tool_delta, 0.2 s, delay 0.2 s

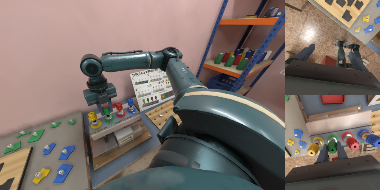R -164 317 303, 0 100 -1, 83 0 55, 29. L -436 227 -158, 0 100 0, 63 0 78, 110. Base. Head -51 37. Camera 1339, 0 60 80, 100 0 0

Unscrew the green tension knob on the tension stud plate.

R500500500500499396471 L500500500 E501500
